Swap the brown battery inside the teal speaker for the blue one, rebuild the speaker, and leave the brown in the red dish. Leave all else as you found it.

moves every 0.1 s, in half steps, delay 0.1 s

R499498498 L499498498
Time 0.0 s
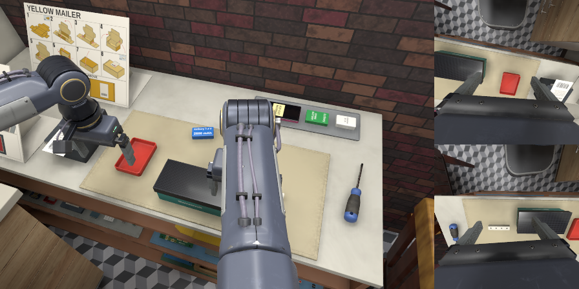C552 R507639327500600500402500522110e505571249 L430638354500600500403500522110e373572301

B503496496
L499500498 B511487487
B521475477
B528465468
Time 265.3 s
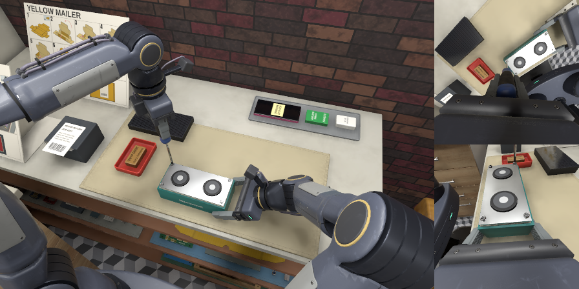C552 R494680348423558527533500594090e544584283 L462632368500600500548500413029e405570315

L500506500500588500500
L500506500500604500500
L500506500500604500500
L499506498500606500500
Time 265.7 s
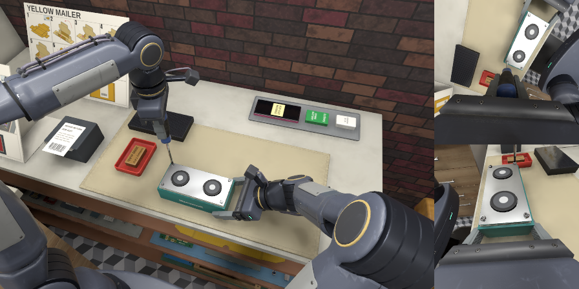C552 R494680348423558527533500594090e544584283 L462632369500600500480500402029e404571316

L499506498500606500500
L499506498500606500500
L501506497500606500500
L501506497500606500500
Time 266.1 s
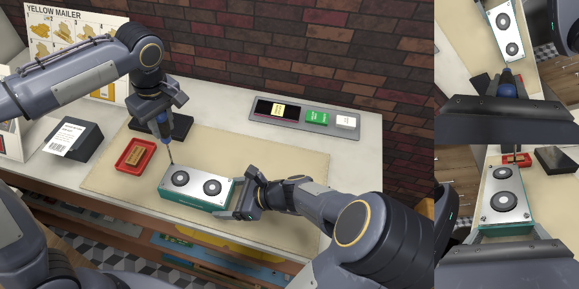C552 R494680348423558527533500594090e544584283 L462632368500600500417500445029e402572318

L499506498500606500500
L499508498500604500500
L498508497500606500500
L498508497500606500500
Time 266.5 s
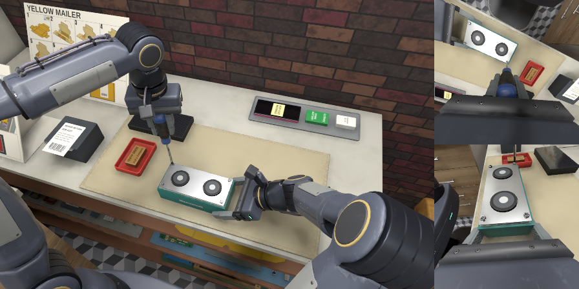C552 R494680348423558527533500594090e544584283 L463632368500600500402500519029e401572319

L498508497501608502500
L498508497501606502500
L498508497500606500500
L496508498500604500500
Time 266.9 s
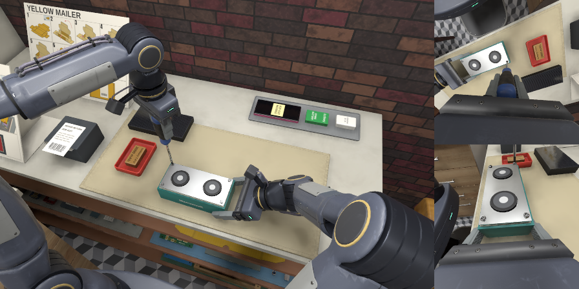C552 R494680348423558527533500594090e544584283 L463632368500600500438500578029e400573320

L496508498501604502500
L496508498501606502500e490510517
L497508499500604500500
L496508501500606500500
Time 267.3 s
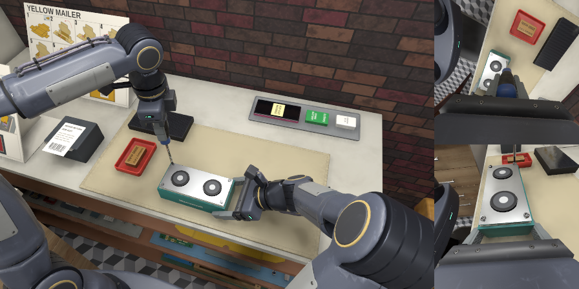C552 R494680348423558527533500594090e544584283 L462632367500600500510500599029e398574323

L497508499500608500500
L497508499500604500500
L496506501500600500500
L497500499500564500500
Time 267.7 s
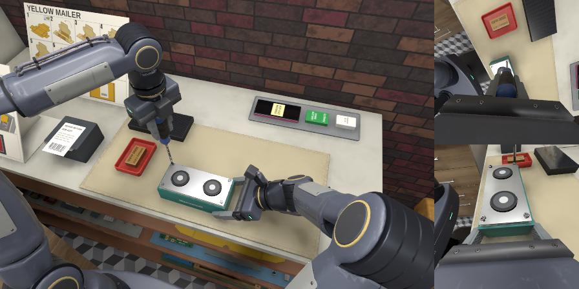C552 R494680348423558527533500594090e544584283 L462632368500600500583500556029e396576325

L497492499500514500500
L499490498501462502500
L501494497503418501500
L501498497502402499500
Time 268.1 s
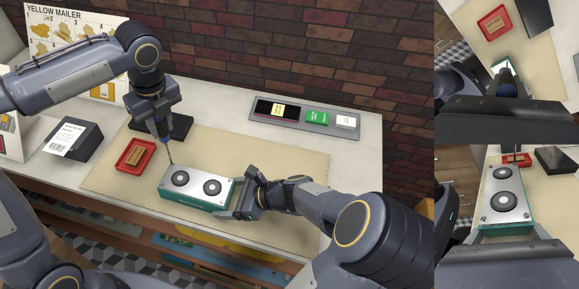C552 R494680348423558527533500594090e544584283 L462631368499600500575501566029e396576325

L501498497500396500500
L501498497500398500500
L501498497500396500500
L499498498500398500500
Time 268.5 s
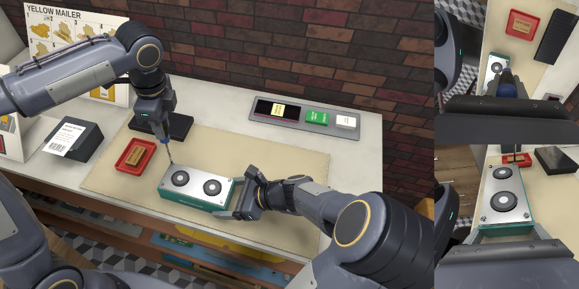C552 R494680348423558527533500594090e544584283 L462631368500600500505500600029e398575323

L500498500500398500500
L500498500502398499500
L500498500502398499500
L500498500500396500500
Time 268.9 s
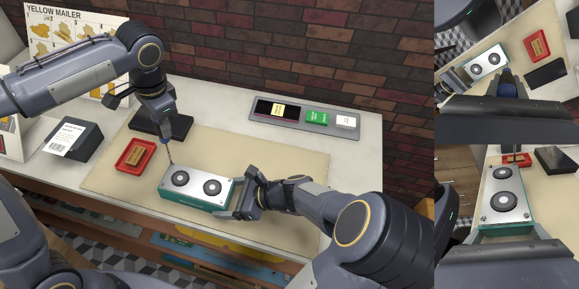C552 R494680348423558527533500594090e544584283 L462631368500600500433500575029e400573321

L500498500500398500500
L500500500502398499500
L497498499502398499500
L497498499500396500500
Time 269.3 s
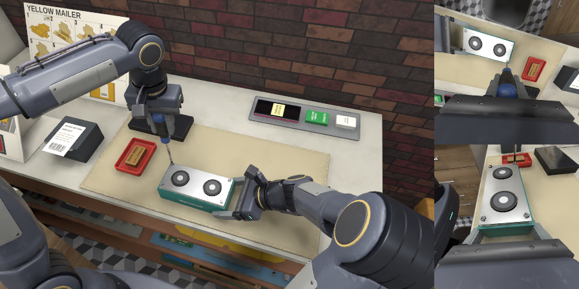C552 R494680348423558527533500594090e544584283 L462631368500600500400500496029e401572319

L497498499500398500500
L497500499500398500500
L499498498502398499500
L499498498502398499500
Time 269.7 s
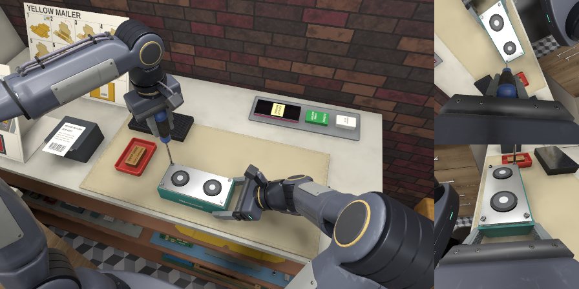C552 R494680348423558527533500594090e544584283 L462631369500600500433500426029e403571317

L497498499500398500500
L497498499500398500500
L496498498500396500500
L496500498502396499500
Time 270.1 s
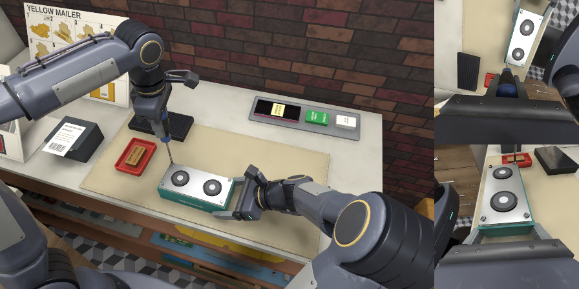C552 R494680348423558527533500594090e544584283 L462631369499600500504500400029e405571315

L498500497502404499500
L499506496500442500500
L498512497500480500500
L499510498
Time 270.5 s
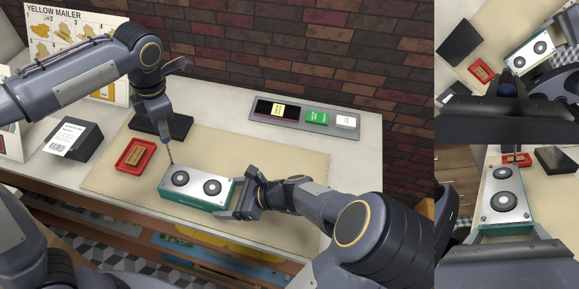C552 R494680348423558527533500594090e544584283 L462632368500600500548500412029e405570314

hold
hold
L498508501500544500500e494504512
L500508500500588500500
L500508500500604500500
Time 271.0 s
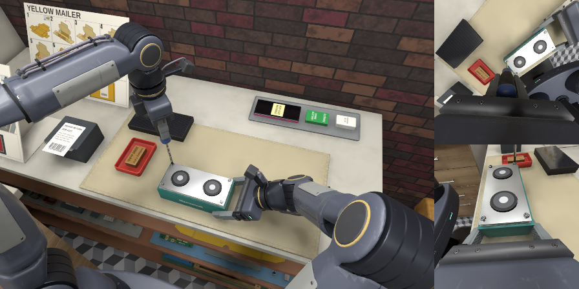C552 R494680348423558527533500594090e544584283 L462632368500600500537500407029e405570315

L500508500500606500500
L500508500500606500500
L501508497500606500500
L501508497500606500500
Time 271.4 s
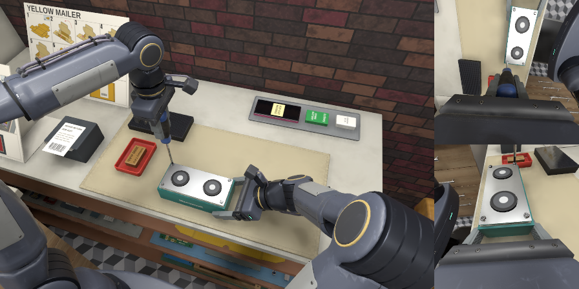C552 R494680348423558527533500594090e544584283 L462632369500600500453500412029e403571317

L499508498500606500500
L499508498500606500500
L501508497500604500500
L499508496500606500500
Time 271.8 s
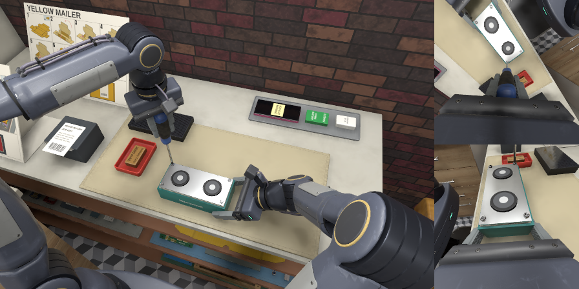C552 R494680348423558527533500594090e544584283 L463632368500600500404500471029e402572319

L498508497500606500500
L498508497500608500500
L498508497498606501500
L498508497498606501500
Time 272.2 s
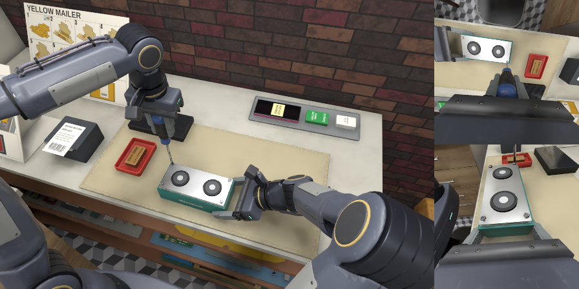C552 R494680348423558527533500594090e544584283 L463632368500600500408500539029e400573320

L498508497500606500500
L498508497500608500500
L496508498500608500500
L496508498500606500500
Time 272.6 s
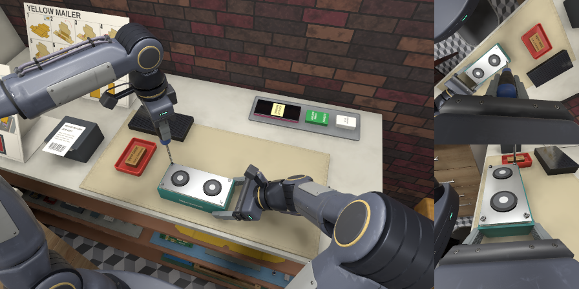C552 R494680348423558527533500594090e544584283 L462632368500600500462500593029e399574321

L496508498500604500500
L496508498501606502500e490510517
L497508499501606502500
L496508501500606500500
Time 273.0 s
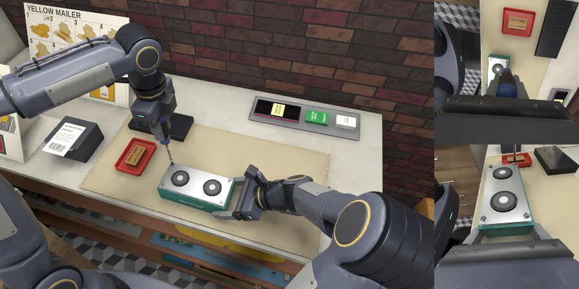C552 R494680348423558527533500594090e544584283 L462632367500600500548500588029e396575324

L496508501500598500500
L497500499500564500500
L497494499500516500500
L499492498500462500500
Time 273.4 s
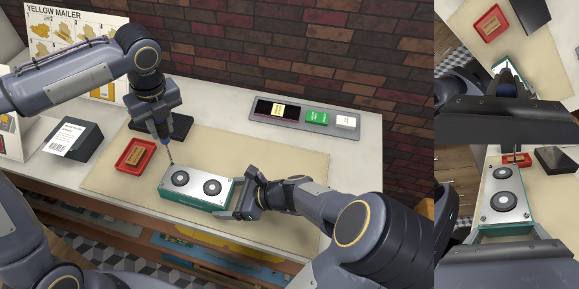C552 R494680348423558527533500594090e544584283 L462632368500600500587500549029e396576326

L501494497501418502500
L501496497501400502500
L501498497500398500500
L501498497502398499500
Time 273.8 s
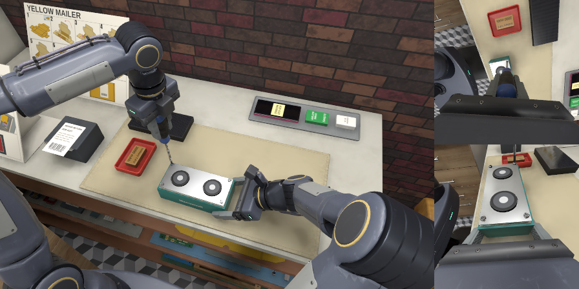C552 R494680348423558527533500594090e544584283 L462632368499600500544500590029e397575323

L502498499500396500500
L502498499500398500500
L500498500500398500500
L499498498502398499500
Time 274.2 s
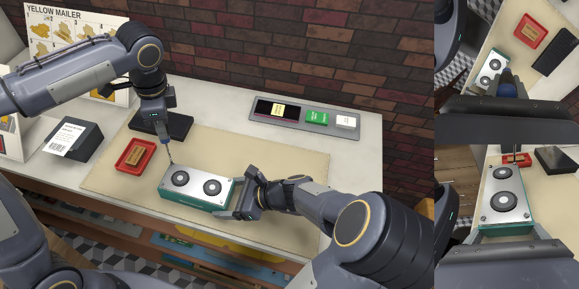C552 R494680348423558527533500594090e544584283 L462632368499600500467500594029e399574322

L500498500502398499500
L500498500500396500500
L500500500500396500500
L498500501500396500500
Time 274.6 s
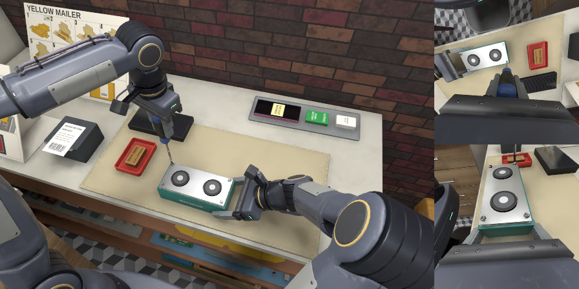C552 R494680348423558527533500594090e544584283 L463631368500600500415500553029e400573320

L497498499502398499500
L499498498502398499500
L497498499500396500500
L497498499500396500500
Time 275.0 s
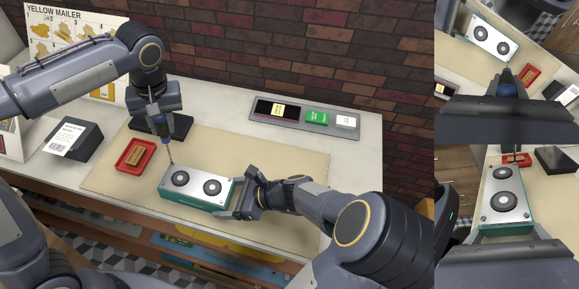C552 R494680348423558527533500594090e544584283 L463632368500600500405500468029e402572318

L497498499500394500500
L497498499502396499500
L497498499502398499500
L498498497500396500500
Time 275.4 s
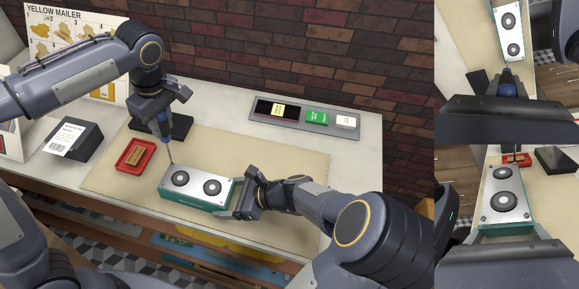C552 R494680348423558527533500594090e544584283 L462632369500600500447500415029e403571317

L498498497500396500500
L498500497502396499500
L498500497502404499500
L498506497500440500500
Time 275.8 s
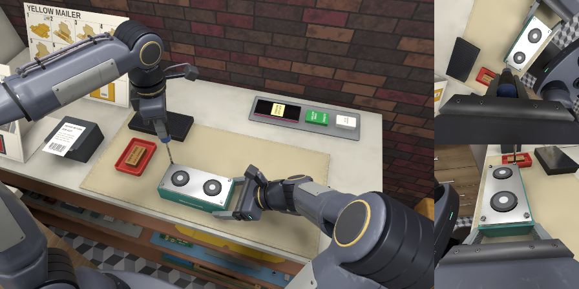C552 R494680348423558527533500594090e544584283 L462632368500600500532500405029e405570314

L499512498500480500500
L499510498
L499508498500500500500
hold
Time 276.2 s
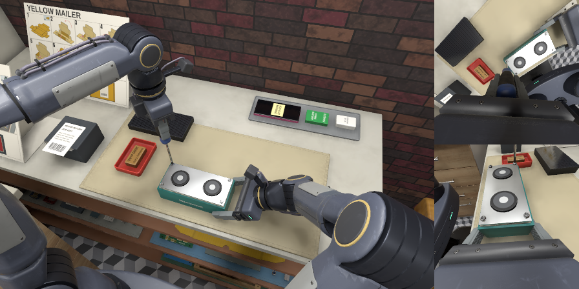C552 R494680348423558527533500594090e544584283 L462632368500600500548500412029e405570314

hold
L500508500500544500500e494504512
L500508500500588500500
L500508500500604500500
L500508500500606500500
